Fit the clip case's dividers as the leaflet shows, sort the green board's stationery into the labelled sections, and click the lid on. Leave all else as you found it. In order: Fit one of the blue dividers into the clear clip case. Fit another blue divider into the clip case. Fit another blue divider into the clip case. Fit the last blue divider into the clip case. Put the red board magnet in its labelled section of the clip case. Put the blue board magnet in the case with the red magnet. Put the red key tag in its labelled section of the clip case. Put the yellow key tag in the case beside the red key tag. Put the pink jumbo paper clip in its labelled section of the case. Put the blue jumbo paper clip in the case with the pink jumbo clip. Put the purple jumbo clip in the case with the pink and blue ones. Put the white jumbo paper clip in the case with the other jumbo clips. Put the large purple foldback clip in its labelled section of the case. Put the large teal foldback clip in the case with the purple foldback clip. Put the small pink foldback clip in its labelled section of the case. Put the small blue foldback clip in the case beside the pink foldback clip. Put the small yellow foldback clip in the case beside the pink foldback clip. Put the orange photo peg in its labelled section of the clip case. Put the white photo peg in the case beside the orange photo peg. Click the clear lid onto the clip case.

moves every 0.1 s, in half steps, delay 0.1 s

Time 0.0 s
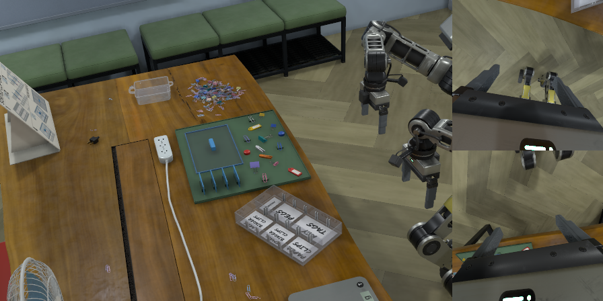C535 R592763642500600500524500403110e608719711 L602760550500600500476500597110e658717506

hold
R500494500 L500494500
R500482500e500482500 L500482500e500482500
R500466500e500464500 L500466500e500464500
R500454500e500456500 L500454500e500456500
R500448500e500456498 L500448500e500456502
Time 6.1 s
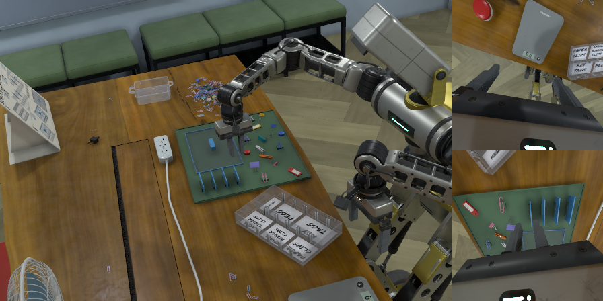C535 R481780639501600500405500469023e533717689 L558742496500600500463500593110e623706471

R491524509500518502500
hold
hold
R500498500500500500500
R500502500
R498522498
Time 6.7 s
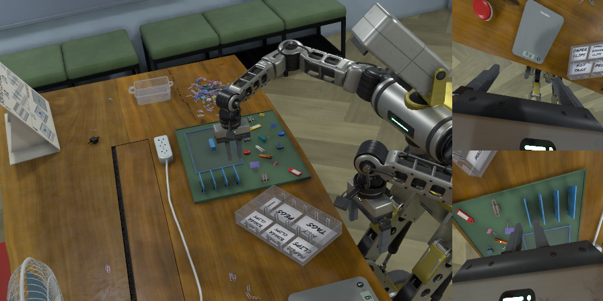C535 R479784641500600500402500479023e532719689 L558742495500600500463500593110e623706471

R498544498
R498556498 L500500500
R500558498
R500554498
R500546500
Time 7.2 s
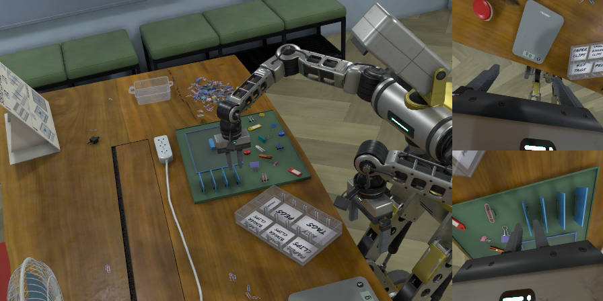C535 R479795640500600500402500479023e531723687 L558742495500600500463500593110e623706471

R500526500
R500508500
hold
R500500500500500500477
hold
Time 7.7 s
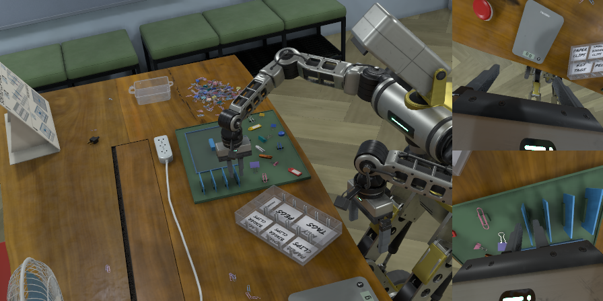C535 R479802640500600500402500479023e530725687 L558741495500600500463500593110e623706471

hold
hold
hold
hold
R500484500e498488498
R500466500
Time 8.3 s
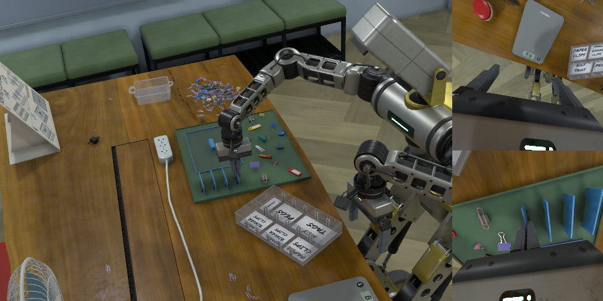C535 R479800640500600500402500479002e530724687 L558741496500600500463500593110e623706471

R500452500
R503448494500502500500
R518458458500516498500
R535472422500530498500
R546482406502536500500
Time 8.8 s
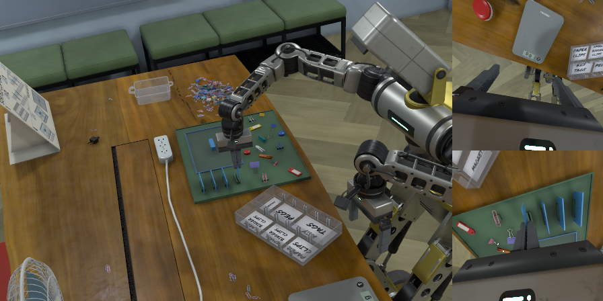C535 R482789634500600500401500488002e531720687 L558741496500600500463500593110e623705471

R546486402500538500500e477478452
R546490402498538500500
R546494402500538500500
R546496402500538500500
R546496402498538500500
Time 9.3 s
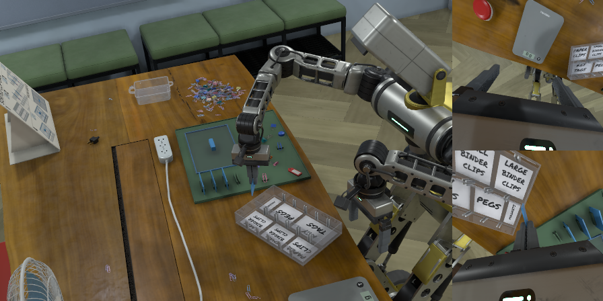C535 R495786607500600501403500523002e524716673 L558741496500600500463500593110e623706471

R546498402498538500500
R546500402500538500500e486486417
R546502402500538500500
R544502403500536500500
R544506405498536500500
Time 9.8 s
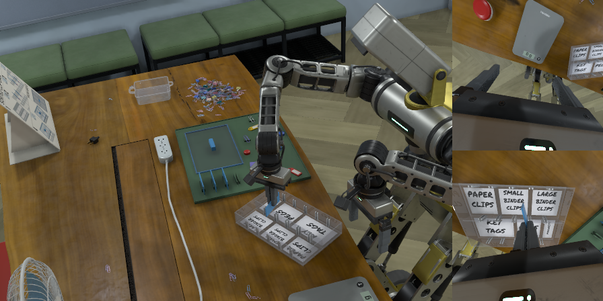C535 R507786579500600501417500556002e519713650 L558742495500600500463500593110e623706471

R541512413498534500500
R529518438500524500500
R515520468500512500500
R506514489
R500504498498502500500
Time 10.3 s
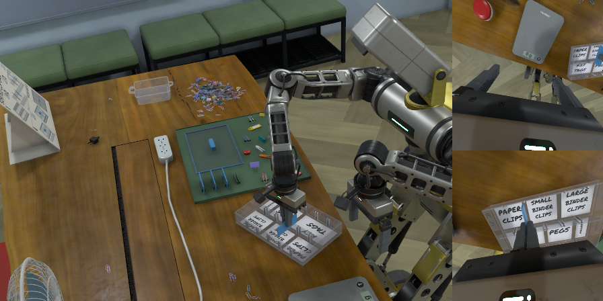C535 R515790562500600500432500573002e520715632 L558741495500600500463500593110e623706471

R500500500
hold
hold
R502504500
R504510501502498502500
R502516500
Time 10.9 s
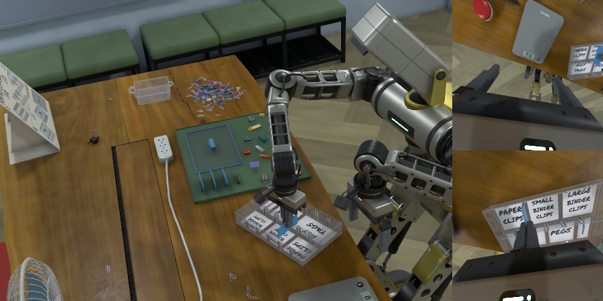C535 R516791562500600500432500574002e519716632 L558741496500600500463500593110e623706471

R500520500500500500500
R500522500
R500520500
R500510500
hold
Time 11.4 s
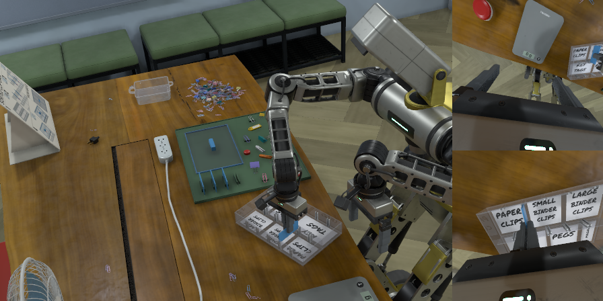C535 R516796562500600500432500573002e519718631 L558742495500600500463500593110e623706471

R500500500
hold
R500502500
R500514500
R500526500
R500530500
R500526500500500500514
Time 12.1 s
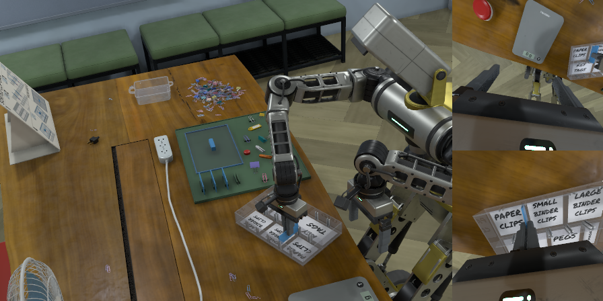C535 R516800562500600500432500573002e519721630 L558742495500600500463500593110e623706471

R500516500
R500506500
hold
hold
hold
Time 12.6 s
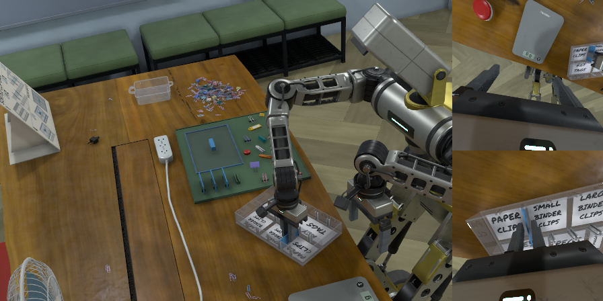C535 R516803562500600500432500573016e519722629 L558741496500600500463500593110e623706471

R500470500
R495446507500498500503e502462514
R477452537500486500500
R458470571500472500500
R447482587500466500500
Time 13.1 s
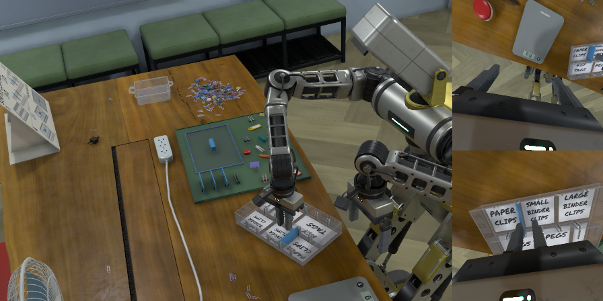C535 R511794570500600500424500565019e519716639 L558742495500600500463500593110e623706471

R445486591500464500503
R443490591502464500500
R443492591502464500500
R443496591500464500500
R445498591500464500500
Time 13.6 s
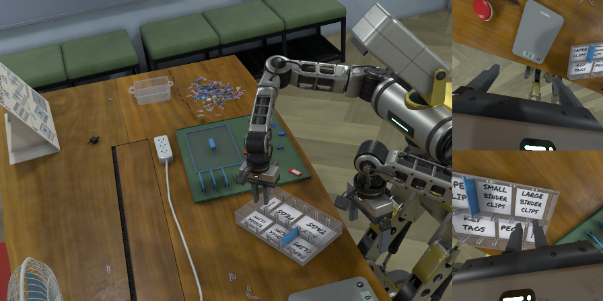C535 R497791593499600500408499539022e519717657 L558742495500600500463500593110e623706471

R445500591502464500500e516506559
R443500591502464500503e515502549
R443502591500464500500
R445504591500464500500
R445508591502464500500
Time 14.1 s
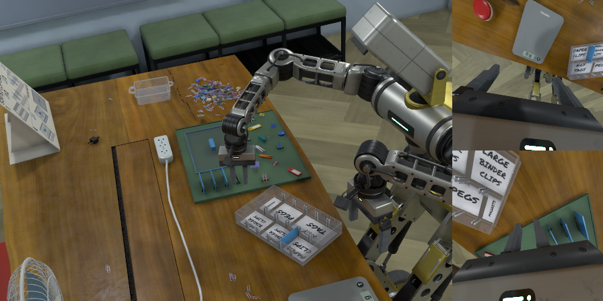C535 R481791619500600500400500506025e524719673 L558741496500600500463500593110e623706471

R445510585502466500500
R456512570500472500500
R468510552500478500500
R482506526
R495502507
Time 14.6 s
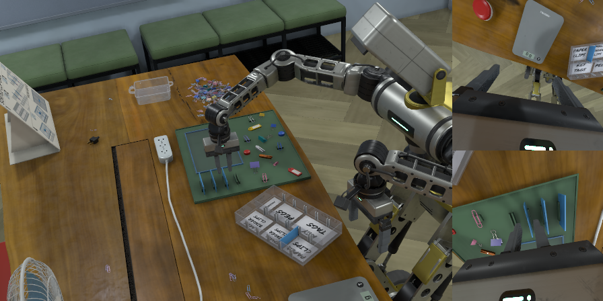C535 R469794638500600500402500480025e526723679 L558741496500600500463500593110e623706471

hold
hold
R500510500500498500500
R500522500
R500534500
R500540502
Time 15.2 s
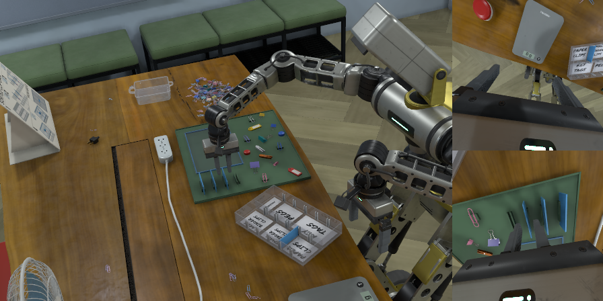C535 R469797638500600500402500479025e526725679 L558741496500600500463500593110e623706471

R500526500
R500508498
hold
R500500500500500500475
hold
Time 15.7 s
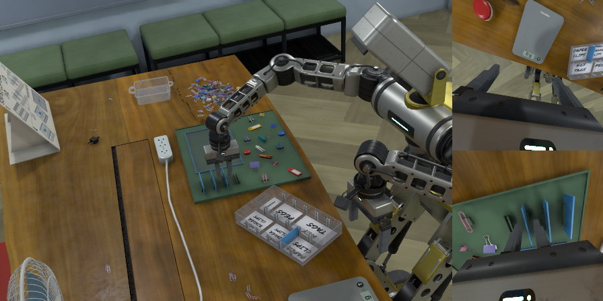C535 R469802638500600500402500479025e525726678 L558741495500600500463500593110e623706471

hold
hold
hold
hold
R500484500
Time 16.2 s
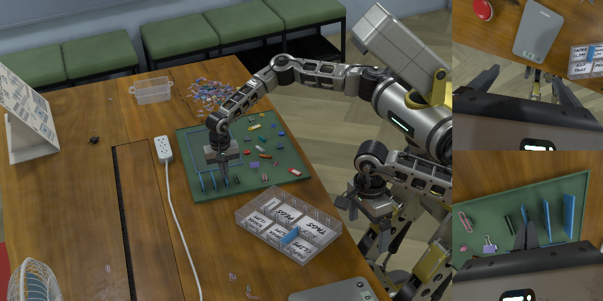C535 R469802638500600500402500479002e525726678 L558741496500600500463500593110e623706471

R500466500
R500452500e505472505
R503448494500502500500e504472503
R516458470500516500500
R533474442500530500500
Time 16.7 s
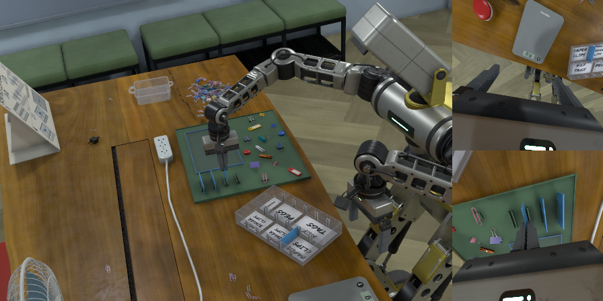C535 R471790635500600500401500484002e526721679 L558742496500600500463500593110e623706471

R538482429500536500500
R539488425500538500500
R539492427500538500500
R539492427500536500500
R539494427500536500500e488482460
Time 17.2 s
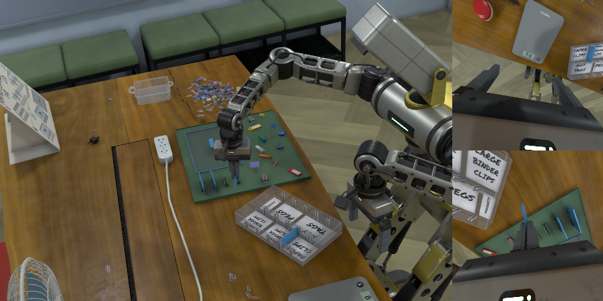C535 R481787615499600501402499519002e523717672 L558741496500600500463500593110e623706471

R541496427500538500500
R541498427498538500500
R539500425498538500500
R539502425500538500500
R539504427500536500500
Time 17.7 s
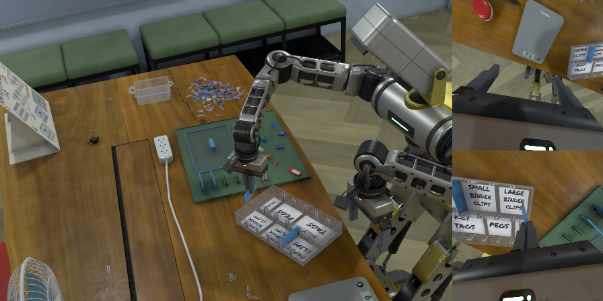C535 R491786596499600501413499549002e521715662 L558741496500600500463500593110e623706471

R539508427498536500500
R538512433498534500500
R527518451500526500500
R514520472500514500500
R506514489498506500500
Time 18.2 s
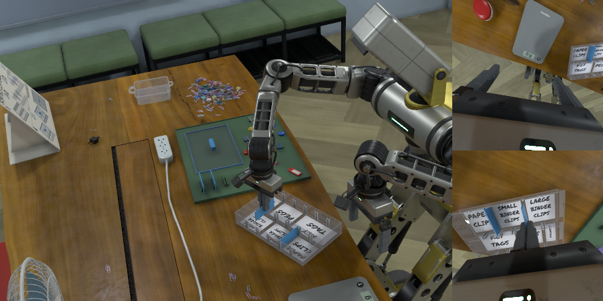C535 R501790579499600501431499573002e518716646 L558741495500600500463500593110e623706471

hold
R500500502500500500500
hold
R498502500
R498504500
R498508500500500498500
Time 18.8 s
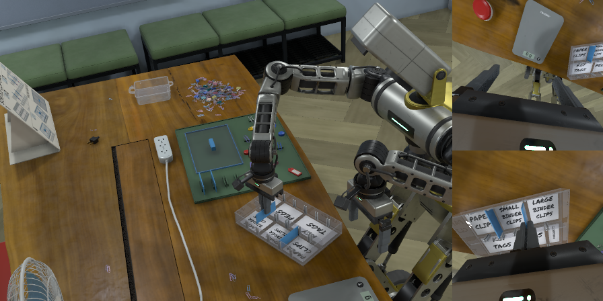C535 R501791579499600500432500573002e518716646 L558741496500600500463500593110e623706471

R498514500
R500518500
R500520500
R500520500
R500512500
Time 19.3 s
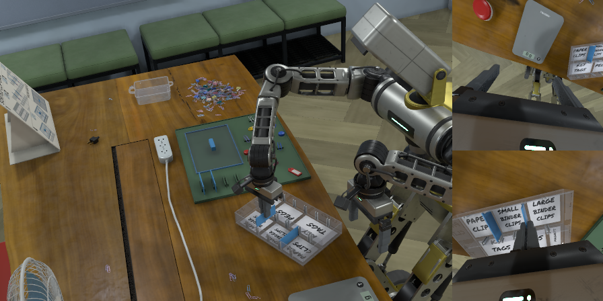C535 R500795579500600500432500573002e518718645 L558741495500600500463500593110e623706471

hold
hold
R500514500e501498496
R500526500
R500530500
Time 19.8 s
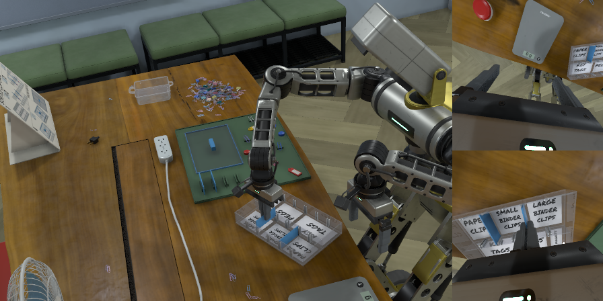C535 R500798579500600500432500573002e518719645 L558741496500600500463500593110e623706471

R500528500500500500514
R500516500
hold
hold
hold
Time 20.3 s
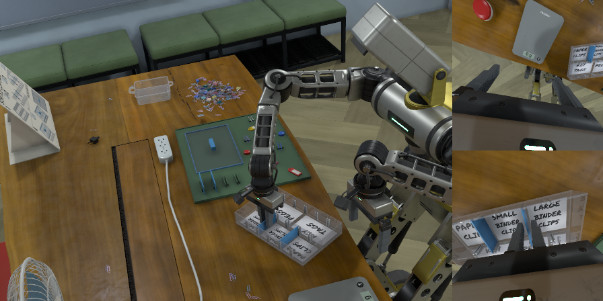C535 R500803579500600500432500573016e518721643 L558741495500600500463500593110e623706471

hold
hold
R500472500
R495446505500498500503
R478450529500486500500
R462472553500472500500
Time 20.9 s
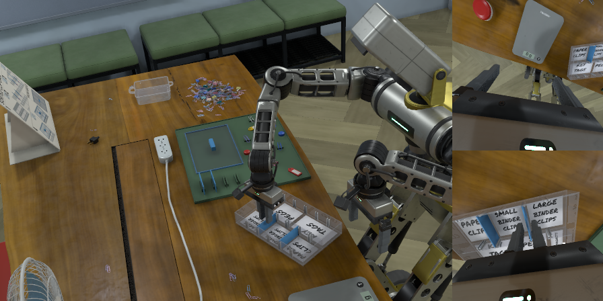C535 R500797579500600500431500573019e518719645 L558741495500600500463500593110e623706471

R452484566500466500500
R452486568500464500503
R452490568500464500500
R450492568500466500500
R450496568500466500500
